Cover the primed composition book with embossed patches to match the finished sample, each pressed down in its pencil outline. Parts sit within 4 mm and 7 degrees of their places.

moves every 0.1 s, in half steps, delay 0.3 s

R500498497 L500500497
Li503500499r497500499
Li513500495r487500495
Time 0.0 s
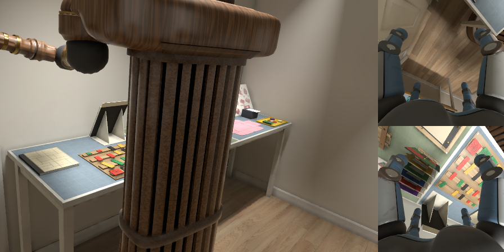C517 R460607667500600500423500437195t500390679i609500679m500609679r391500679e563546652 L299585502500600500577500563196t500610679i610500679m500390679r390500679e370537574

Li523500489r477500489
Li529500483r471500483
Li523500484r477500484
hold
Li507500494r493500494
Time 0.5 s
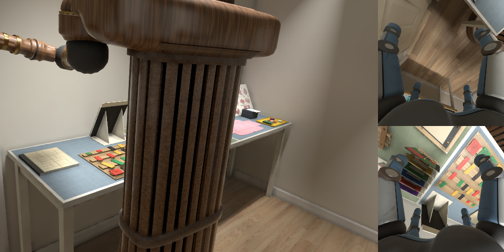C517 R460607667500600500423500437195t500390679i609500679m500609679r391500679e563546652 L299585502500600500577500563196t500610679i626500672m500390679r374500672e370537574

hold
hold
Le500512497
Le498528493
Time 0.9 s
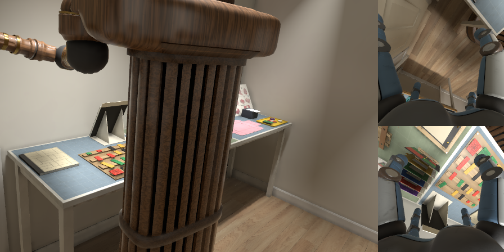C517 R460607667500600500423500437195t500390679i609500679m500609679r391500679e563546652 L299585502500600500577500563196t500610679i645500658m500390679r355500658e370537574

Le497540490
Le495544486
L502500497t500498500m500502500e497538488
R502498497 L515502506t500492500m500508500e517506507
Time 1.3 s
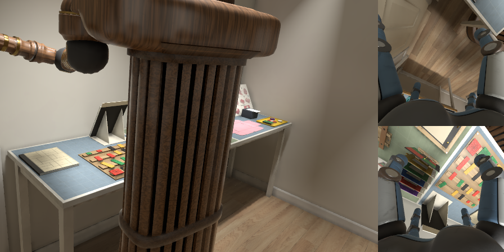C517 R460607667500600500423500437195t500390679i609500679m500609679r391500679e563546652 L299585502500600500577500563196t500610679i646500657m500390679r354500657e370540573

L533502519t500488500m500512500e542468531
R508498496 L559502541t500489500m500512500e574446547
R512498497 L582504558500498500500t500492500m500511500e604462552
R514498498 L593504566t500495500m500511500e621494545
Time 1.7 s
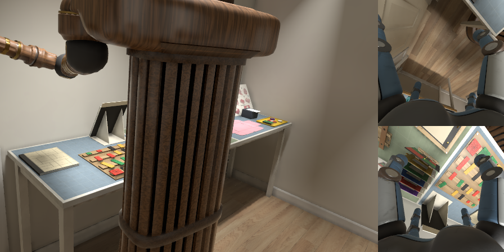C517 R460607667500600500423500437195t500390679i609500679m500609679r391500679e563546652 L301586504500600500577500563189t500604679i646500657m500396679r354500657e371546572

R514498498 L598506570498498499500t500495500m500511500e627510534
R515498496 L598506570500496497500t500494500m500511500
R516498495 L596508569t500493500m500511500
R519496494 L596506569501496498500t500492500m500512500
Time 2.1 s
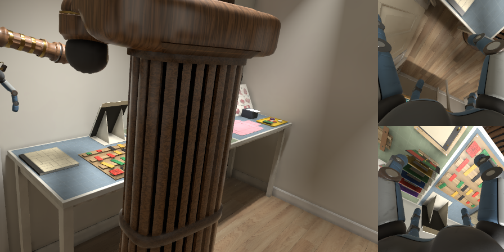C517 R463607667500600500423500437195t500390679i609500679m500609679r391500679e565546651 L319587517499600500577501564164t500593679i646500657m500410679r354500657e391539583

R519498494 L598506570501496498500t500492500m500512500e646512498
R519498494 L599506568501496498500t500492500m500512500e646506488
R520498497 L599508568500496497500t500492500m500512500e644508477
R520498497 L598508570500496497500t500492500m500512500e639508466
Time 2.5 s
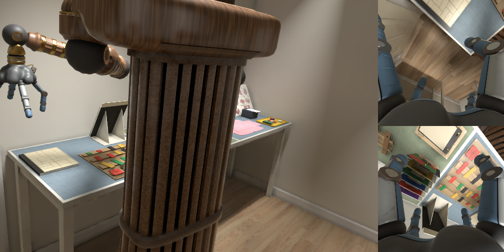C517 R467607667500600500423500437195t500390679i609500679m500609679r391500679e569546649 L341588533499600500574501567141t500584679i646500657m500424679r354500657e422543587

R518498496 L595506570t500492500m500512500
R516498495 L595506570502498497500t500491500m500512500
R514498495 L596506569502498497500t500489500m500512500
R511498496 L593506566501498498500t500488500m500513498
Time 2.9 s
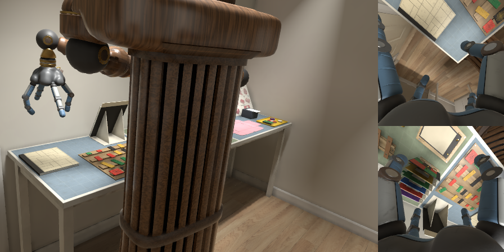C517 R472607667500600500423500437195t500390679i609500679m500609679r391500679e573546647 L363590549499600499572501569117t500574679i646500657m500438679r354500657e455545582

R511498496 L588506563t500488500m500513493e592522436
R508498496 L570504550t500487499m500512489
R504498498 L546502532t500487499m500511486
L521500515t500487495m500511490
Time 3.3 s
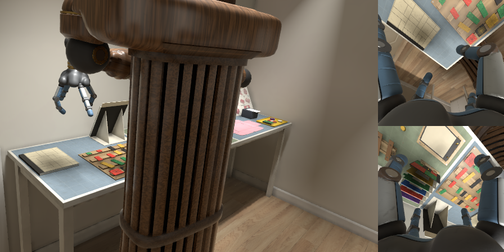C517 R475607666500600500423500437195t500390679i609500679m500609679r391500679e575546645 L384592565499600499571501570089t500561679i646500657m500453678r354500657e482547569

Lt500489492m500511495
Lt500490490m500509499
Lt500488488
Lt500488492
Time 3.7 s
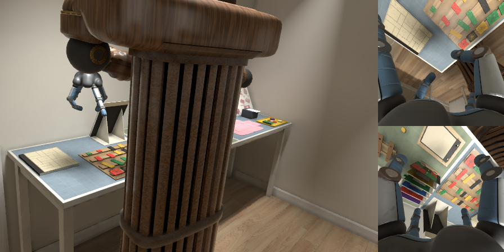C517 R476607667500600500423500437195t500390679i609500679m500609679r391500679e576546645 L393592571500600499571501570058t500545676i646500657m500468664r354500657e492550561

Lt500491495
R499496494 Lt500494499
R500496493 L499498494m500501499
Lt500505501i498500502m500506496r502500502
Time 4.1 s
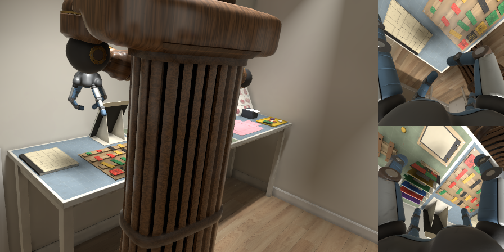C517 R476607667500600500423500437195t500390679i609500679m500609679r391500679e577546645 L393592571500600500571500570036t500530663i646500657m500475663r354500657e492550561

Lt500500501i499500500m500500499r501500500
Lt500498500m500499501
Li501500499r499500499
Li505500496r495500496e498510499
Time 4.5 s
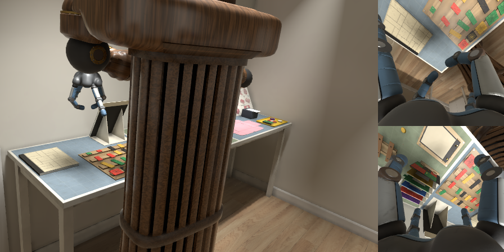C517 R476606666500600500423500437195t500390679i609500679m500609679r391500679e577546644 L393592571500600500571500570032t500529663i646500658m500478661r354500658e492549561

Li505500496r495500496e492528497
Le488536496
hold
hold
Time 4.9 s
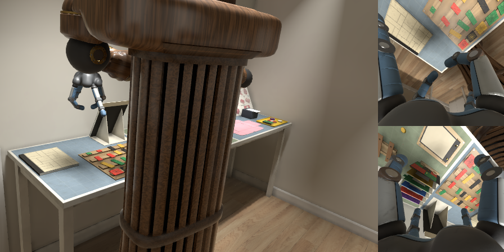C517 R476607666500600500423500437195t500390679i609500679m500609679r391500679e577546644 L393592571500600500571500570030t500525663i645500659m500475663r355500659e492550561

hold
B501498499
B503492497
B507482495
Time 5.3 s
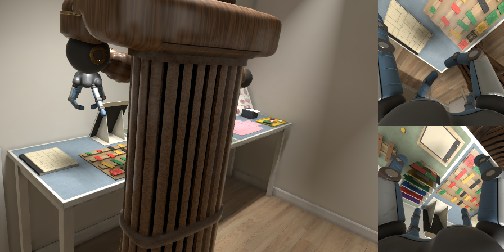C517 R476606666500600500423500437195t500390679i609500679m500609679r391500679e577546644 L393592571500600500571500570030t500525663i645500659m500475663r355500659e490555560

B510472492
B513464489
B516458487
B517454486
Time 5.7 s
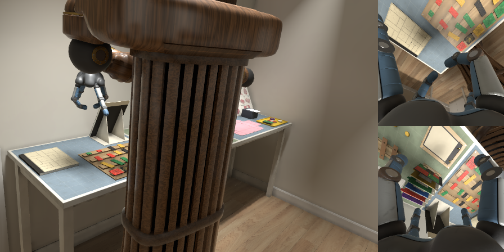C517 R480606670500600500422500437195t500390679i609500679m500609679r391500679e580546647 L396592576500600500572500569030t500525663i645500659m500475663r355500659e493555564

B517453486
B516455487
B515459488
B513465489
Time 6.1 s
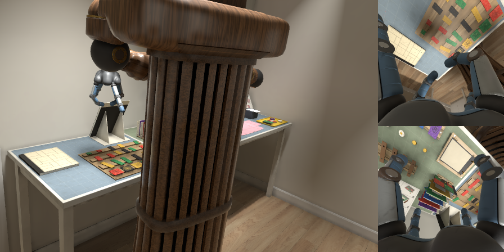C517 R498607689500600500419500441195t500390679i609500679m500609679r391500679e595546660 L410592598500600499575500566030t500525663i645500659m500475663r355500659e505555580

B511472491
B507480494
B503490497
hold
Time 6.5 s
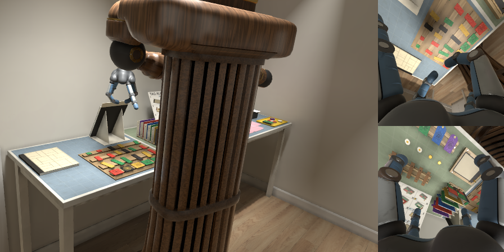C517 R514607704500600500417500444195t500390679i609500679m500609679r391500679e611546672 L423592616500600499577500564030t500525663i645500659m500475663r355500659e518555596

hold
hold
hold
hold
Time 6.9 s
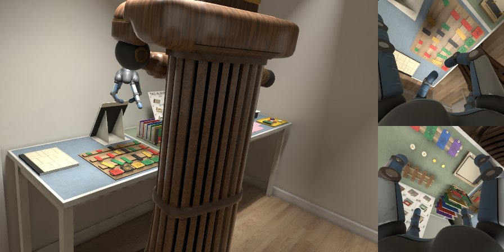C517 R518606706500600500417500444195t500390679i609500679m500609679r391500679e616546676 L426592620500600500578500563030t500525663i645500659m500475663r355500659e522555600

hold
hold
hold
L489496514e497476512
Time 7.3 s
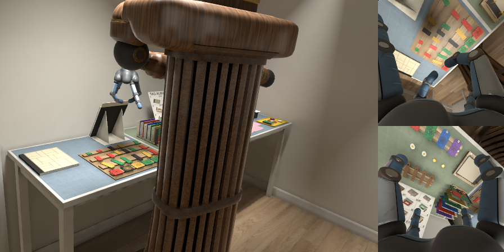C517 R518607707500600500417500444195t500390679i609500679m500609679r391500679e616546675 L426592620500600500578500563030t500525663i645500659m500475663r355500659e522555600

R499498497 L479494539500498500500e486466527
L468490565500496500500e472462539
L459488583500492500500e462454547
L454486596502488501500e451456550
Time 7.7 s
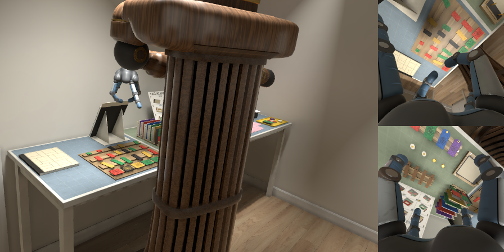C517 R518606706500600500417500444195t500390679i609500679m500609679r391500679e616546675 L425592623500600500577500563030t500525663i645500659m500475663r355500659e522553601

L447484604502486501500
L446482605502488501500
L447484604503490502500
L458488585504492500500e448460536
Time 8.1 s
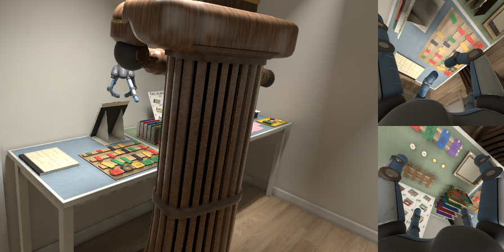C517 R518607707500600500417500444195t500390679i609500679m500609679r391500679e616546675 L415589642501600498573501569030t500525663i645500659m500475663r355500659e513543611

L469490559e466446526
L484492530e486460512
L496496507
L501498498
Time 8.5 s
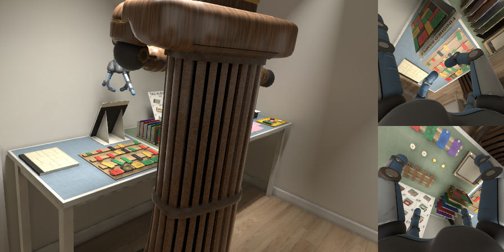C517 R518607707500600500417500444195t500390679i609500679m500609679r391500679e616546675 L405586664501600498567501574030t500525663i645500659m500475663r355500659e499537622

hold
hold
hold
hold
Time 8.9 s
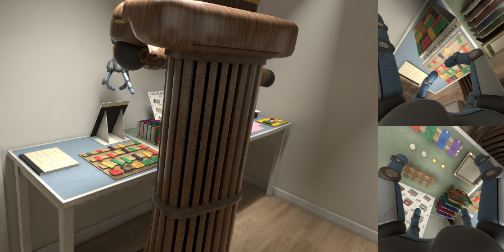C517 R518606706500600500417500444195t500390679i609500679m500609679r391500679e616546675 L404586666501600499568500574030t500525663i645500659m500475663r355500659e497531623

Le496522500
Le491540499
Le488540500
L499500497500500500500t500499500e488536500
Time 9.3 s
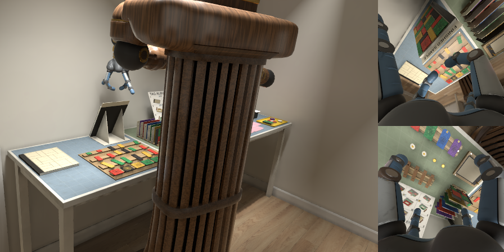C517 R518607707500600500417500444195t500390679i609500679m500609679r391500679e616546675 L404586666501600500568500574030t500525663i645500659m500475663r355500659e497531623

L510500487e506516494
L526500472e532486486
L550506451e560486471
L574518430e581512451
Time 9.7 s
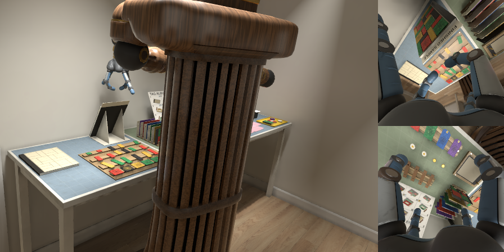C517 R518607707500600500417500444195t500390679i609500679m500609679r391500679e616546675 L404586666500600499568501574030t500525663i645500659m500475663r355500659e495539623

L581528427e582528442
L575538433
L569550439498502499500e562556435
L571566440498504499500e560558427
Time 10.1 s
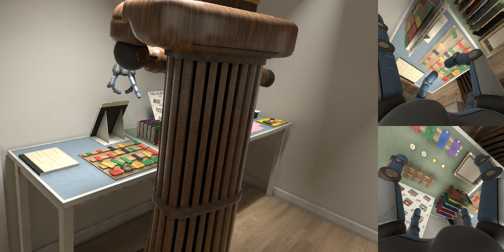C517 R518607707500600500417500444195t500390679i609500679m500609679r391500679e616546675 L417589655500600500568500574029t500524663i645500659m500475663r355500659e508539616

L497500498500500500500
R497500501 L501502498
hold
hold
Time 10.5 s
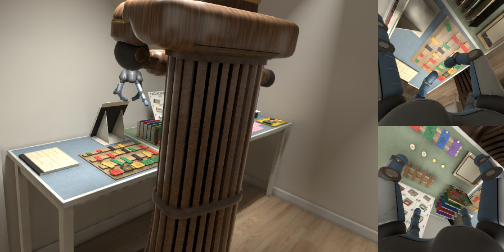C517 R518606706500600500417500444195t500390679i609500679m500609679r391500679e616546675 L426595647500600500568500573029t500524663i645500659m500475663r355500659e519546606

hold
hold
hold
hold
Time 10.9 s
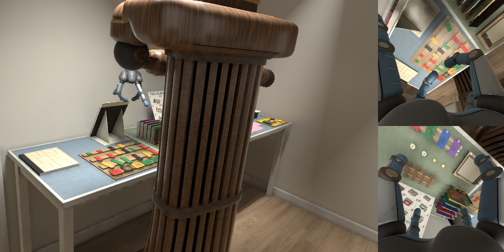C517 R518606707500600500417500444195t500390679i609500679m500609679r391500679e616546675 L426596647500600500568500574029t500524663i645500659m500475663r355500659e519546606

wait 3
L489498484e501478505
L472500469e495454516
L445506451e482438529
L422512439e459458541
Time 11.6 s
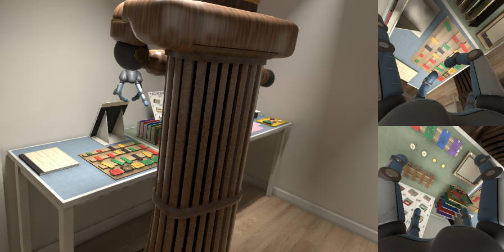C517 R518606707500600500417500444195t500390679i609500679m500609679r391500679e616546675 L426596647500600500568500574029t500524663i645500659m500475663r355500659e519546606

L407520437e437498546
L397530443e422526549
L395540453e413530548
L395548461e409536543
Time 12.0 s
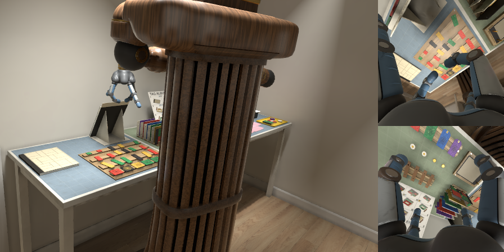C517 R518606707500600500417500444195t500390679i609500679m500609679r391500679e616546675 L415597637501600501568499573029t500524663i645500659m500475663r355500659e515536612

L397554469e406538537
L401560475e410538530
L406570481
L414578488
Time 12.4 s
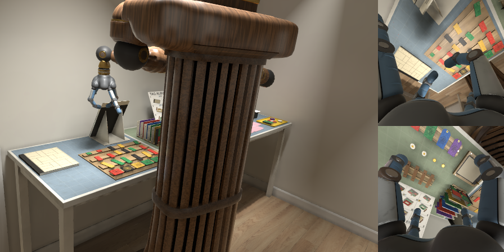C517 R518607707500600500417500444195t500390679i609500679m500609679r391500679e616546675 L392606627501600500568499573029t500524663i645500659m500475663r355500659e495542623

L427586493
L444586497
L466570498e471534494
L487548499
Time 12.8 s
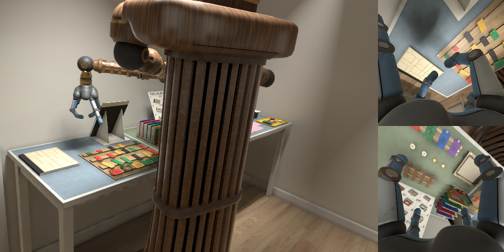C517 R518606707500600500417500444195t500390679i609500679m500609679r391500679e616546675 L371621624501600500568499573029t500524663i645500659m500475663r355500659e474551628

L498524499
hold
hold
hold
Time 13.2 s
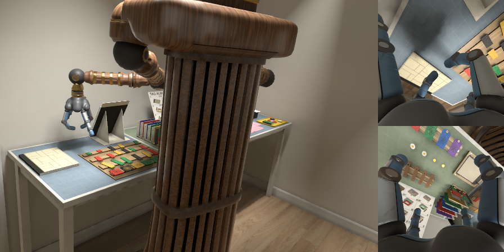C517 R518606707500600500417500444195t500390679i609500679m500609679r391500679e617546675 L363637623501600500568499573029t500524663i645500659m500475663r355500659e466559627

L498500499
hold
hold
R500494496
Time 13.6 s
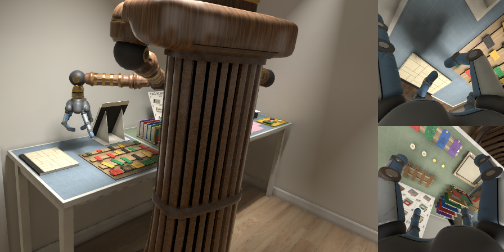C517 R518606707500600500417500444195t500390679i609500679m500609679r391500679e616546675 L363638623500600500568500573029t500524663i645500659m500475663r355500659e466559627

R500488496e496492502 Le500496500
R499484497e496488502 L499500497e499492497
R499482497e496484502 Le499490497
R499478497e496480502 Le499490495
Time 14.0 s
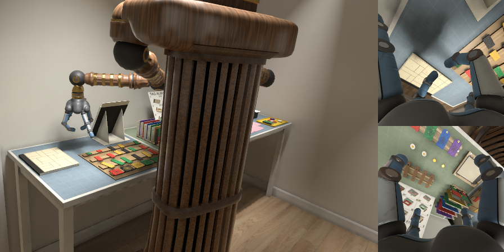C517 R518606706500600500417500444195t500390679i609500679m500609679r391500679e617546675 L363638623500600500568500573029t500524663i645500659m500475663r355500659e466559627

R499474497e496478502 Le499490495
R499470497e496474502 Le499486495
R499468497e496470502 Le499484495
R499464497e496466502 Le499482495
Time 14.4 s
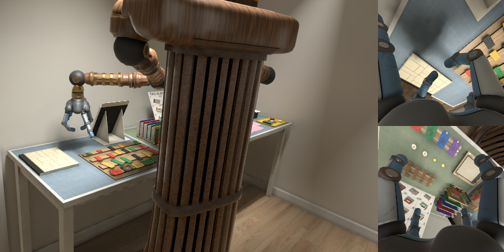C517 R518602707500600500417500444195t500390679i609500679m500609679r391500679e617542675 L363638624500600500568500573029t500524663i645500659m500475663r355500659e466557626

R500462496e496466502 Le497482493
R500460496e496464502 Le498480492
R499458497e496460502 L499500497e498478492
R499456497e496460502 Le496478491
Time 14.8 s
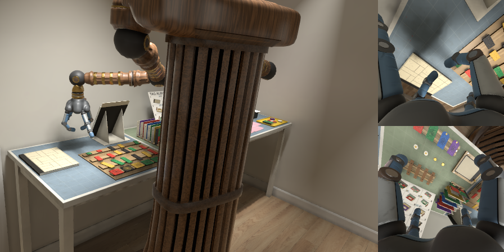C517 R518595707500600500417500444195t500390679i609500679m500609679r391500679e617535675 L363638624500600500568500573029t500524663i645500659m500475663r355500659e466554625

R499454497e496460502 Le496478491
R499454497e496458502 Le496478491
R498454496e496458502 Le495478492
R498454496e496460502 Le495478492
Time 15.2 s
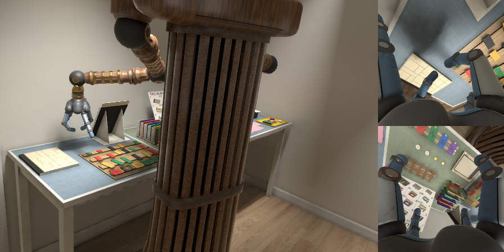C517 R518585707500600500417500444195t500390679i609500679m500609679r391500679e617526675 L363638624500600500568500574029t500524663i645500659m500475663r355500659e465549623

R500454496e496460502 Le495478492
R500456496e496460502 Le495478492
R499458497e496462502 Le493480491
R499460497e496462502 Le495480490
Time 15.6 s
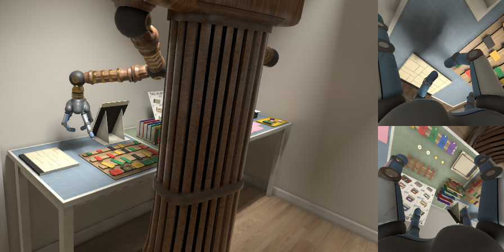C517 R518575707500600500417500444195t500390679i609500679m500609679r391500679e616517675 L363638624500600500568500573029t500524663i645500659m500475663r355500659e464544621

R499462497e496462502 Le493478491
R499464497e496466502 Le493476491
R499466497e497466501 Le493476491
R500470496e497470501 Le493480491
